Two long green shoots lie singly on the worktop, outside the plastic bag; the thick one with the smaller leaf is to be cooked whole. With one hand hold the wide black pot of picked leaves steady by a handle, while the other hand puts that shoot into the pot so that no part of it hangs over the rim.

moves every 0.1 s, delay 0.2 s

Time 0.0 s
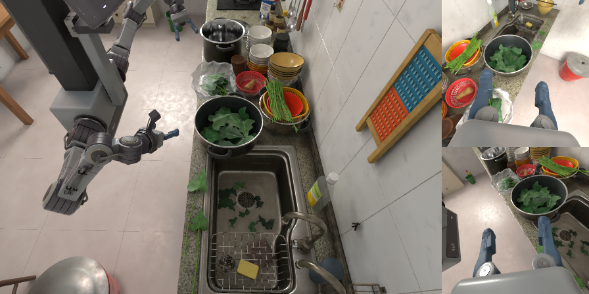C555 R456658378531551580594498465072e392662318 L467647496538556426408523469072e398648546

hold
R500498500 L500498500
R500492500e500492500 L500492500e500492500
R500484500e500483500 L500483500e500483500
R500474500e500475500 L500474500e500474500
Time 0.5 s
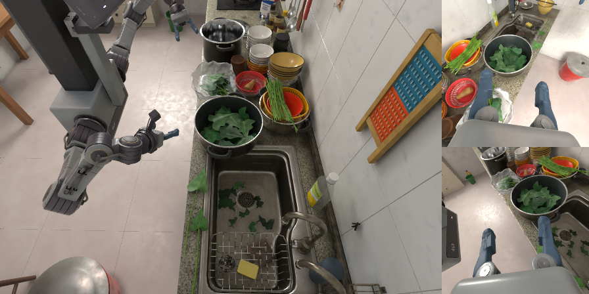C555 R456658378531551580594498465072e392662318 L467647496538556426408522469072e398648546

R500467500e501468501 L500467500e500468498
R500465500e501467501 L500466500e501467498
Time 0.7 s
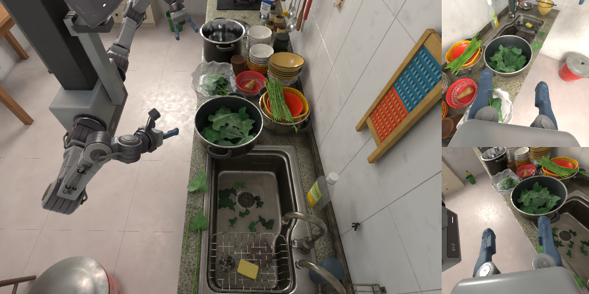C555 R456656378531551580594498466072e392660318 L467645496538556426408522469072e398646546

R500466500e501467501 L500466500e501467498
R500469500e501469500 L500469500e500469499
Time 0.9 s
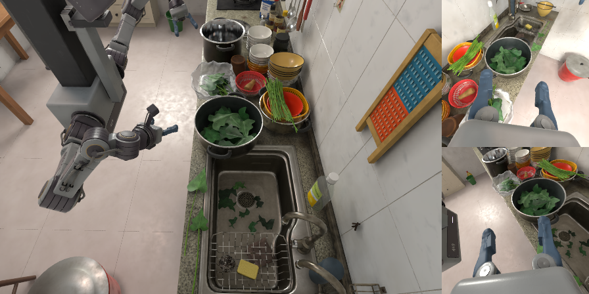C555 R456652378531551580594498465072e392655318 L467640496538556426408522469072e398641546

R500470500e500470500 L500470500e500470500
R500470500e500470500 L500470500e500470500
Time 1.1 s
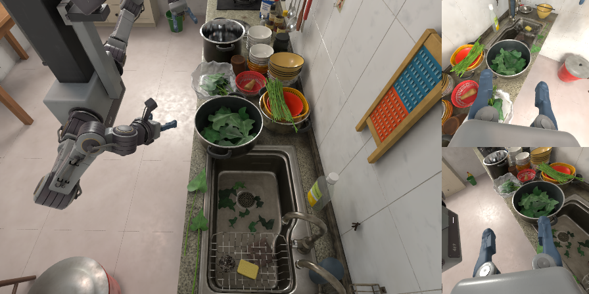C555 R456645378531551580594498466072e392648318 L467634496538556426408522469072e398634545

R500470500e500470500 L500471500e500471500
R500472500e500472500 L500472500e500472500
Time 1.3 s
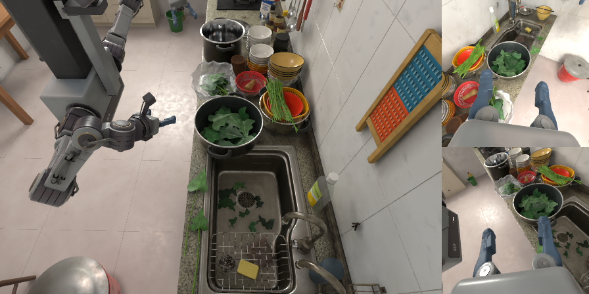C555 R456641378531551580594498466072e392645318 L467630496538556426408522469072e398631545

R500477500e499475499 L500477500e499475502
R500484500e498482498 L500484500e499482503
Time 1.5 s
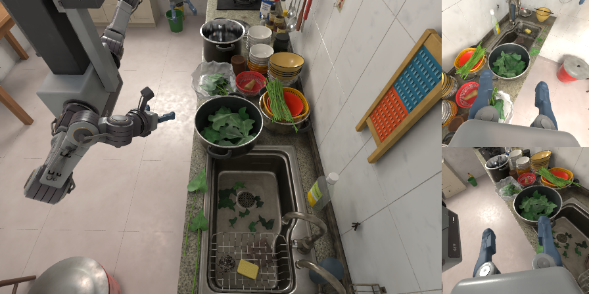C555 R456636378531551580594498465072e392638318 L467624496538556426408522469072e398625545

hold
R500497500
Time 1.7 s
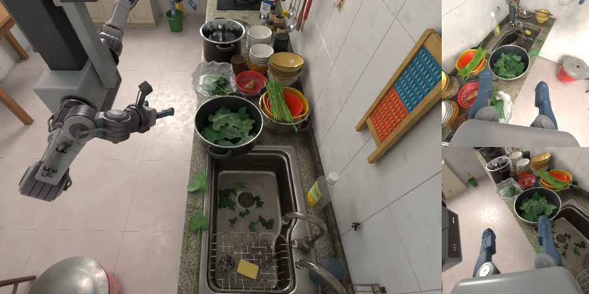C555 R456633378531551580594498466072e392637318 L467621496538556426408522469072e398623546

hold
hold
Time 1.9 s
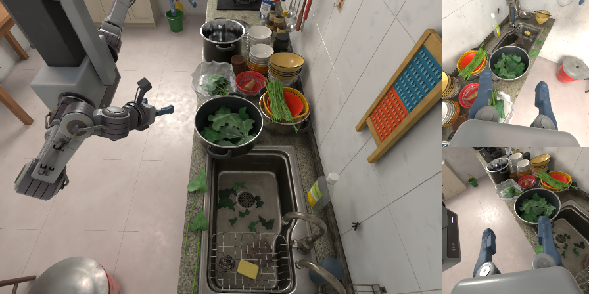C555 R456631378531551580594497465072e392634318 L467620496538556426407523469072e398620546

hold
B505500493
B516501479
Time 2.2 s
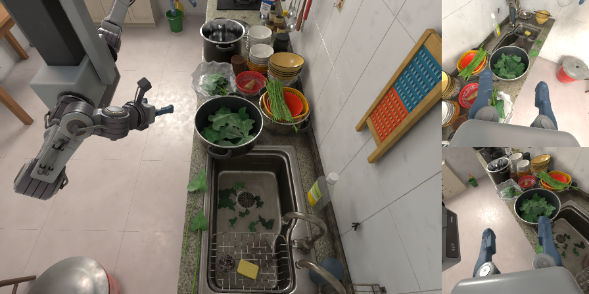C555 R456631378531551580594498465072e392634318 L467619496538556426408522469072e398620546

B529502461
B541502446
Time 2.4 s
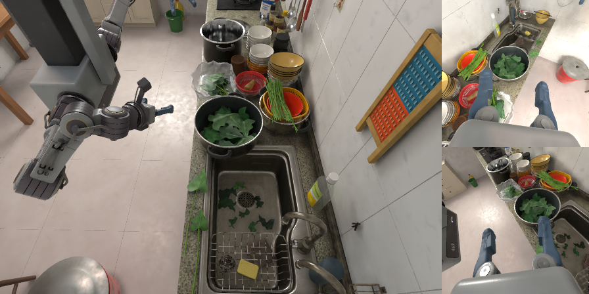C555 R456631378531551580594498465072e392634317 L467619495538556426407522470072e399620546

B547501437
B548501436
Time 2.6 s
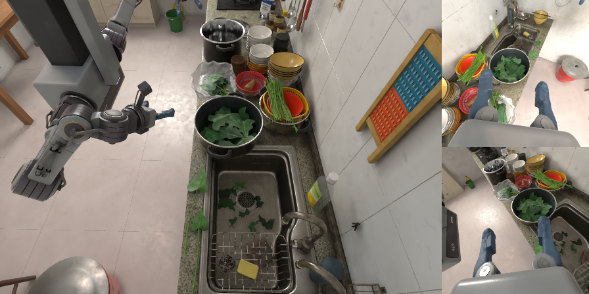C555 R459631373535551578592498460072e391634317 L476619490534556424406522475072e410620545

B543501442
B534501455
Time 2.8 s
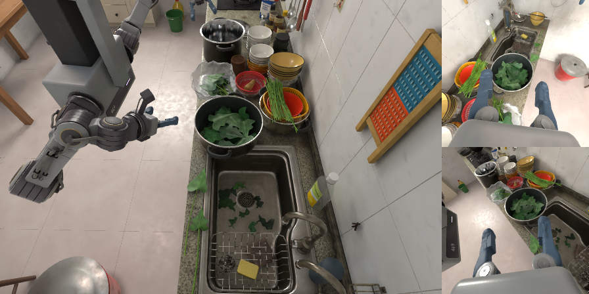C555 R463631366543551575588497452072e390634316 L490619481527556421404522483072e429620541

B521501472
hold
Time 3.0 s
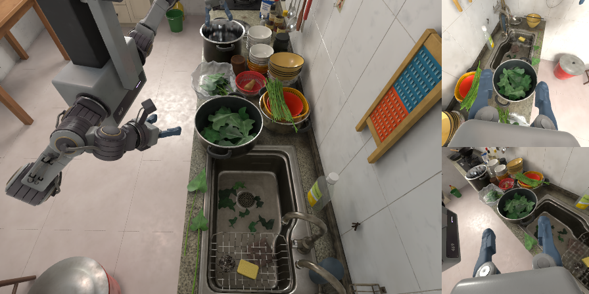C555 R466631358549551571583497444072e389634314 L504619470520556419403522492072e448620535

hold
hold
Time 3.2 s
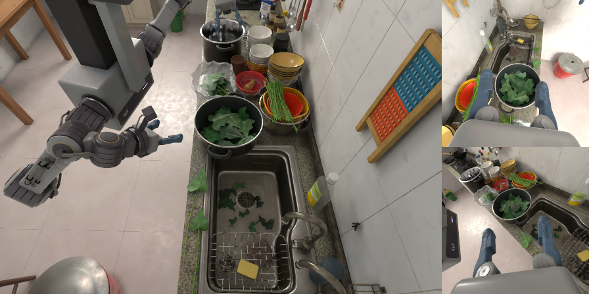C555 R468630353552551568580497440072e388634314 L511619463516556419403522497072e458620531

hold
hold
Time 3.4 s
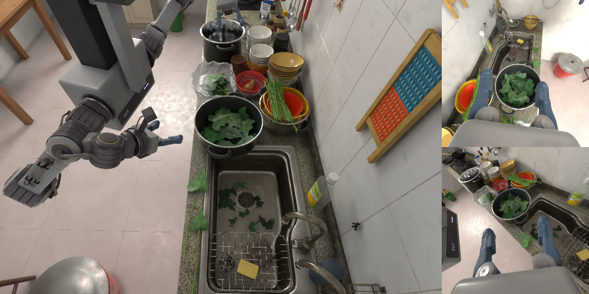C555 R467631353552551568580498440072e388634314 L510619463515556419403522497072e458620531

hold
hold
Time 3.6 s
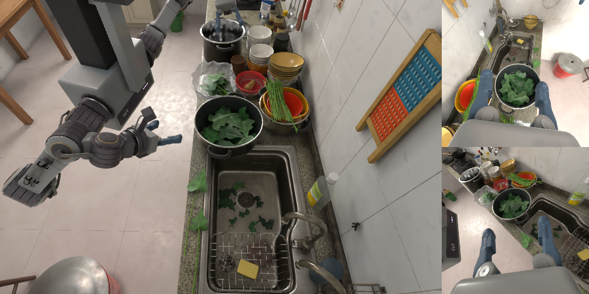C555 R467631353552551568580498440072e388634314 L510619463516556419403522497072e458620531

R501500500
R505501499500500498500
R511502499499500496500
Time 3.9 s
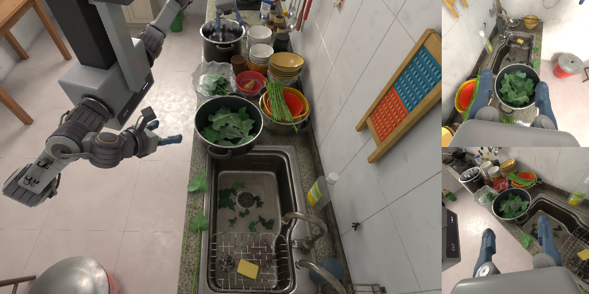C555 R467631353552551568580498440072e388634314 L510619463516556419403522497072e458620531

R518504498498501493500
R526506497498501491500
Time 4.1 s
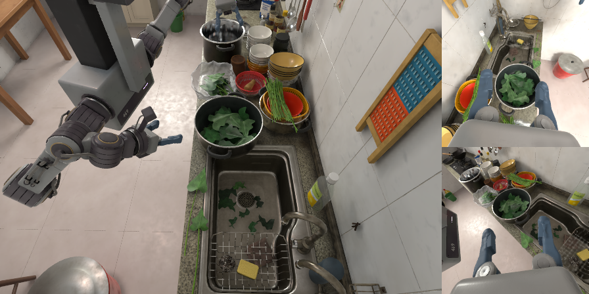C555 R468631353553551568580497440072e388634314 L510619463516556419403522497072e458620531

R533508495498502488500e510506498
R540510493498503485500e514509498
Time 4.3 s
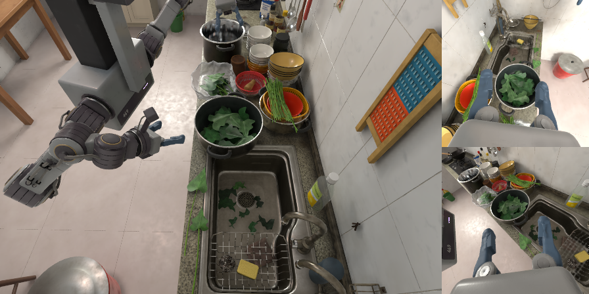C555 R471631353555549568580493440072e389634314 L510619463516556419403522497072e458620531

R547511492497504482500e516512497
R552513490497506480500e517514497
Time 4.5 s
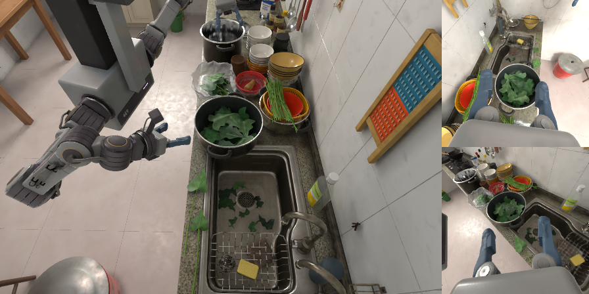C555 R474632353557548567579489440072e390634313 L510619463516556419403522497072e458620531

R556516488498509478500e516517497
R559519484499512477500e517521497
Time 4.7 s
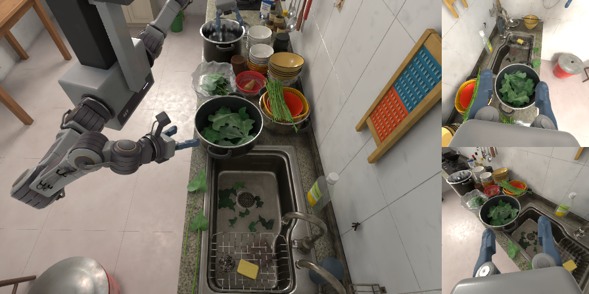C555 R481634352562543566577482439072e393636313 L510619463516556419403522497072e458620531

R559523480499515476500e516525497
R557527474500518476500e516529498
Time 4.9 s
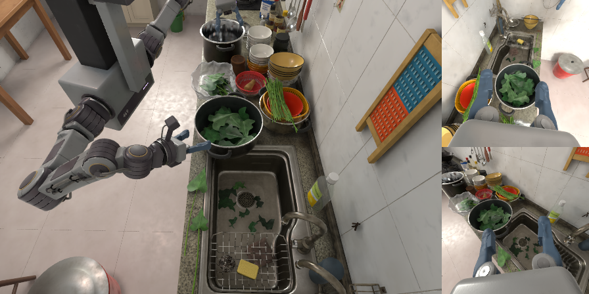C555 R490636350568537563573473437072e396638313 L510619463516556419403522497072e458620531

R553532467501522476500e514533499
R547538459501527478500e511536500 Le500500500
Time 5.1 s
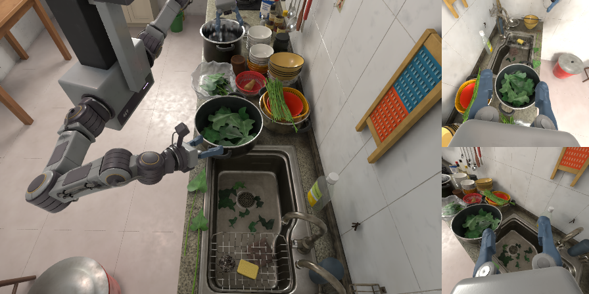C555 R501640347578527556562462432072e400643312 L510619463516556419403522497072e458620531

R540545451503532480500e508538501
R535552445507537484500e511543504
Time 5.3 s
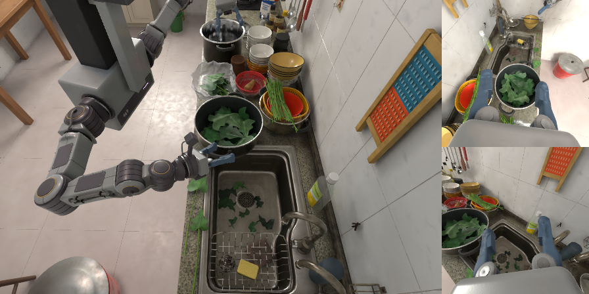C555 R508644344584519550553457427072e401646312 L510619463516556419403522497072e458620531

R535561440520543488500e520552510
R534577436538551491500e531564520
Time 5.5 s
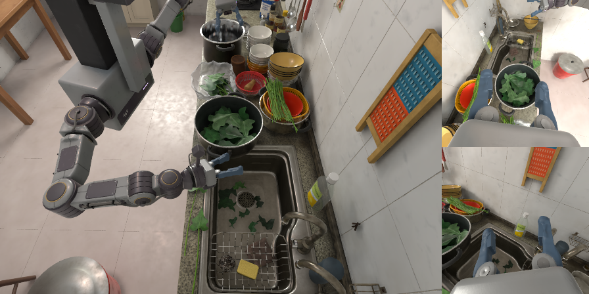C555 R515650337592509537537452420072e403651312 L510619463516556419403522497072e458620531

R522602434555559492500e537576532
R497626434563566494500e533581543
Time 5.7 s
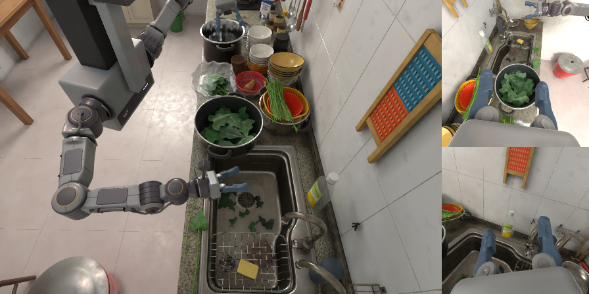C555 R520658328598500519516455412072e405658313 L510619463516556419403522497072e458620531

R467630435558570498500e524572544
R443613438545569505500e514553537
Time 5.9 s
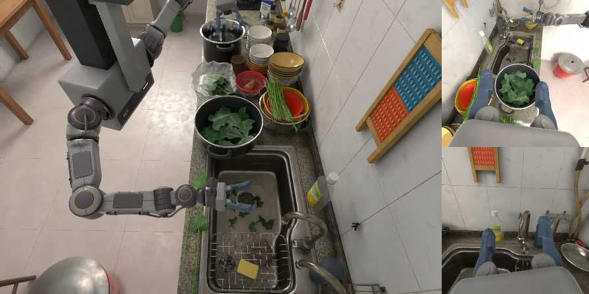C555 R526670318599494490489478403072e411668317 L510619463516556419403522497072e458620531

R431586444532563513500e509533526
R428561454524555518500e507518516
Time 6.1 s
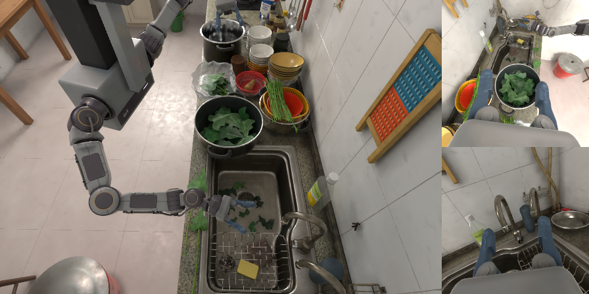C555 R524690308590501456456511411072e415680323 L510619463516556419403522497072e458620531

R431546465520548521500e507510511
R435537478519541521500e506506508
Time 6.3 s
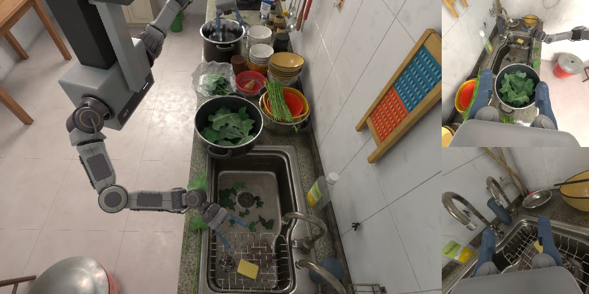C555 R514705299569517430428523434072e416687328 L510619463516556419403522497072e458620531

R441531488518535519500
R448526496518530517500
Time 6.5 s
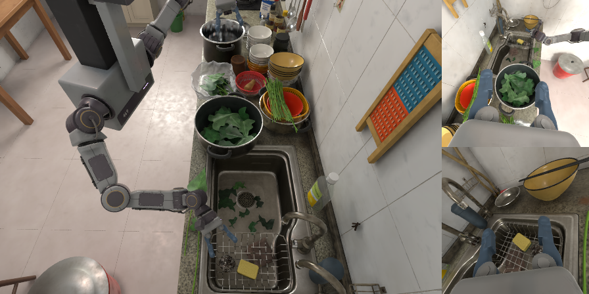C555 R501714291541534416409519464072e417689330 L510619463516556419403522497072e458620531

R456521501516525514500
R466517504513520511500
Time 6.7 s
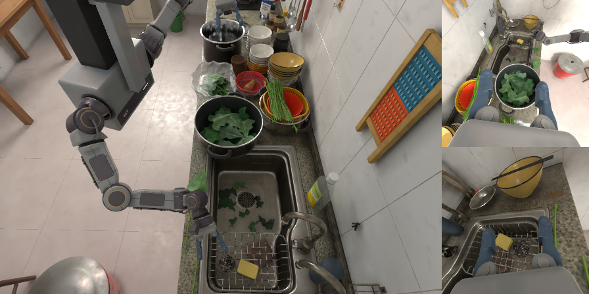C555 R494718289526543414404514478072e418689330 L510619463516556419403522497072e458620531

R475512505510514508500
R484507504507509505500
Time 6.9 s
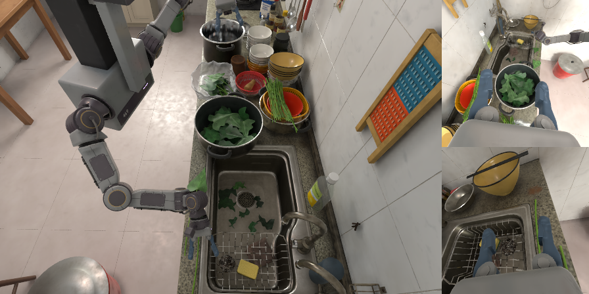C555 R487722289510552415401508493072e418690331 L510619463516556419403522497072e458620531

R491504503504505503500
hold
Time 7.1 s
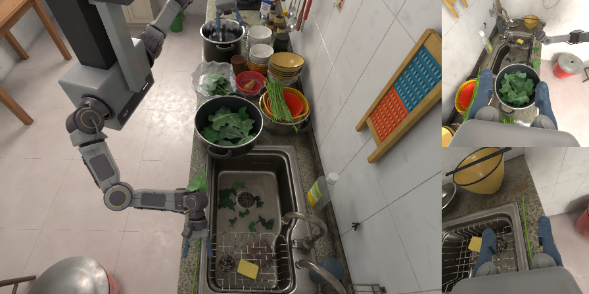C555 R483724290500557418400503502072e418690331 L510619463516556419403522497072e458620531

hold
hold
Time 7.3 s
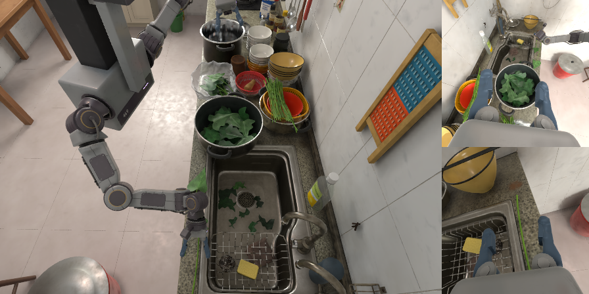C555 R480725291496560420400501505072e418690331 L510619463516556418403522497072e458620531

R500500499500501500460 L500501500500500500460
R500501499500500500460 L501505501500498500500
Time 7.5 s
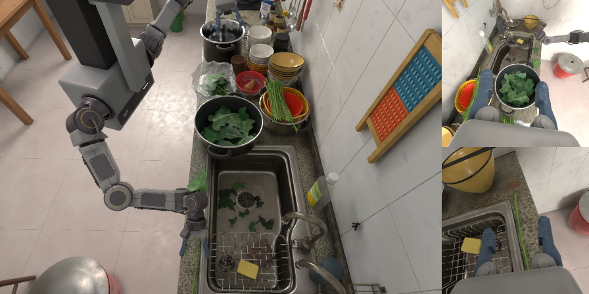C555 R480725291495560420400500506072e418690331 L510619463516556419403522497072e458620531

R500503500500500500460 L502512503499496501500
R500507500500500500460 L504525506499491502500
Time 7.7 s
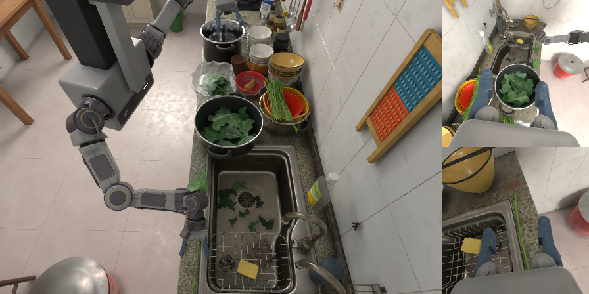C555 R480725291495560420400500506069e418690331 L510619463516556419403522497069e458620532

R500511500500500500462 L505538508498487502500
R500515500 L508552511498482503500
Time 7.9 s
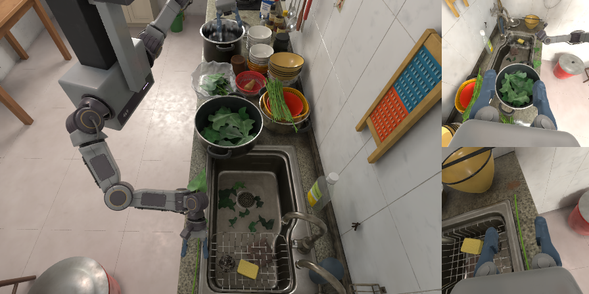C555 R480725291495560420400500506053e418690332 L511621464517556419403522494053e458623533

R500519500 L509562514498479504500
R500522499 L510568516497477505500
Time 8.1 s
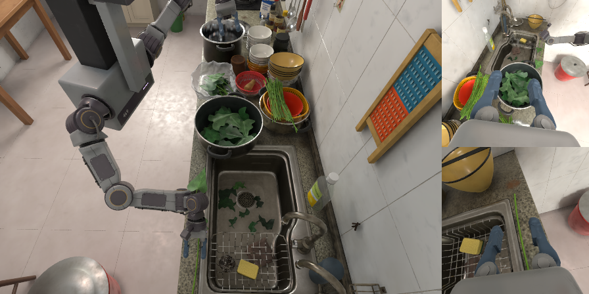C555 R480726290495560420400500506040e419691332 L511625465521555419403521489040e457626535

R500525499500499501500 L510571516497476505500
R500525500 L510572516497475505500
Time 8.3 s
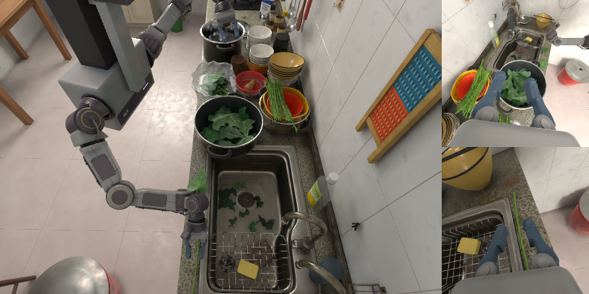C555 R480729290495560420400500506022e419692333 L513634467528555421404519479032e456633539

R500523500 L509572516497475505500
R500520499 L509572517497475504500
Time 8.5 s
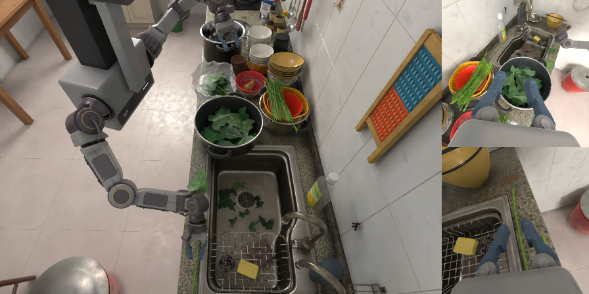C555 R480733290495560420400500506019e419693335 L514645469537554424407516467032e453641542

R500517499 L509572517497475504500
R500513499 L509572517498475505500
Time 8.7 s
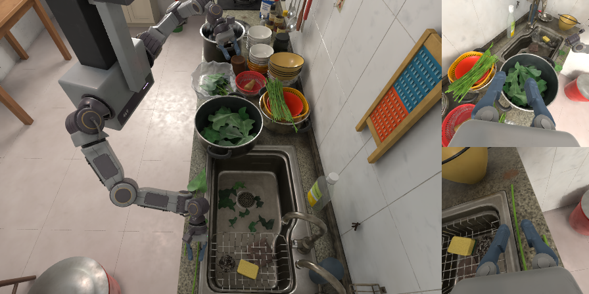C555 R480737290495560420400499506019e420695337 L516657472545554429412513454032e450648544

R500510499 L509572517498475505500
R500508499 L509572518498475505500
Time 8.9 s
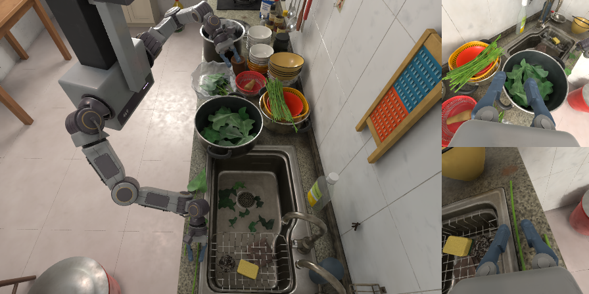C555 R480740290495560420400499506019e420696339 L518668474553554434419510443032e446655545

R500507499 L509572518497475505500
R500505499 L509567517497477504500
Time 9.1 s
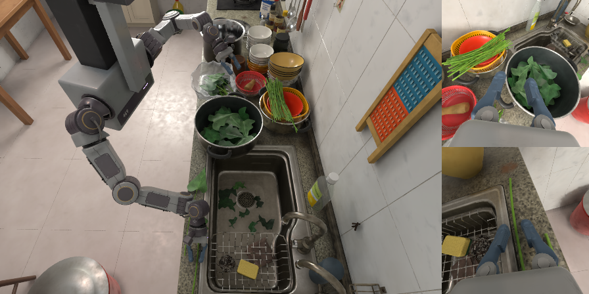C555 R480741290495560420400499506019e421696339 L519679477559555441427507432032e443659546

R500504499 L508560516498479504500
L506546513499484503500
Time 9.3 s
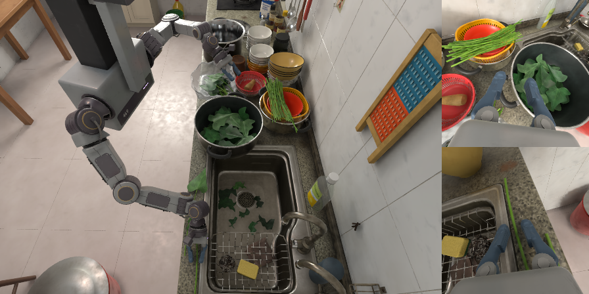C555 R480742290495560420400499506019e421697340 L521690479565555448436504423032e440662546

R500504499 L504533510500489502500
L502520506500493501500
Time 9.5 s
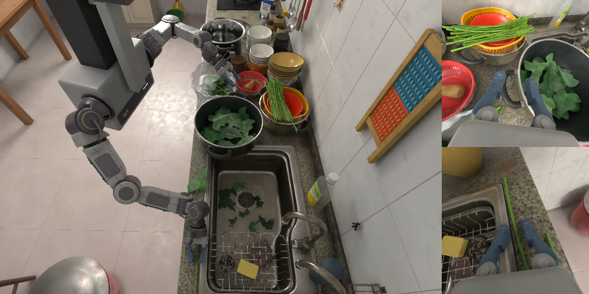C555 R480743290495560420400500506019e421697340 L522700481570556455445501416032e440663546

L501510504
hold
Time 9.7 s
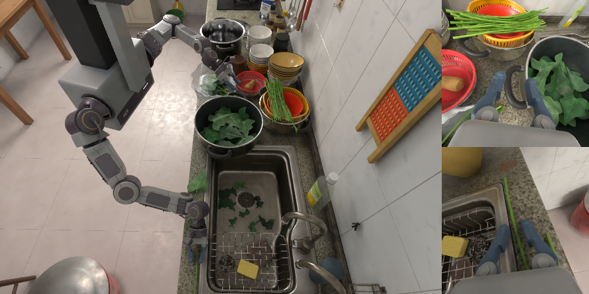C555 R480743290496560420400500505019e421697340 L523706483572557460451500413032e440662546

hold
hold
